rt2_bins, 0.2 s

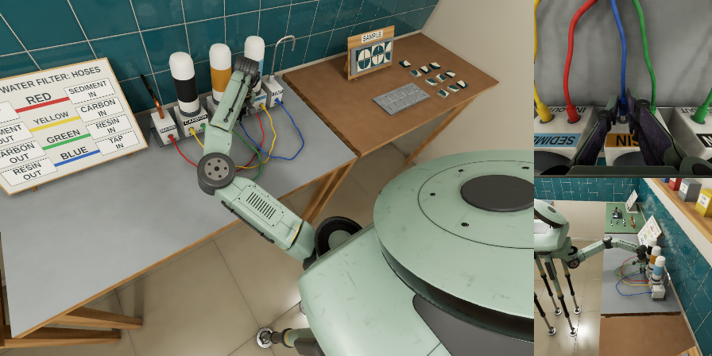R 844 -68 909, 17 1 -99, -2 100 0, 13. Base. Camera 195 289 1616, 42 -36 -83, -52 -84 11

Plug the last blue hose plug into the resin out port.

0 132 128 128 128 128 128 255 128 128 128
